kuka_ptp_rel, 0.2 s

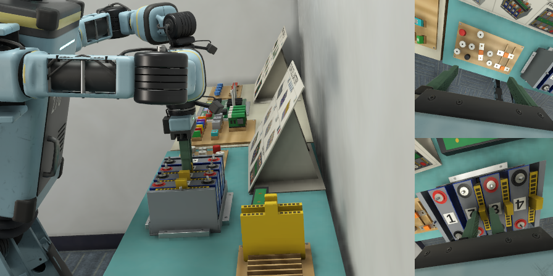R joints 102 18 -99 109 83 -82 -82, 375 -20 124, 0 0 -100, -10 -99 0, 24. L joints 112 71 -96 124 -88 89 -128, 375 333 205, 0 1 -100, 0 -100 -1, 110. Torso joints 484. Base. Camera 440 -1474 572, -1 97 -26, 100 -1 -9

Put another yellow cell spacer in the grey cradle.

R: PTP_REL {A1 0.67, A2 0.26, A3 0.62, A4 0.33, A5 0.84, A6 -0.57, A7 -0.09}
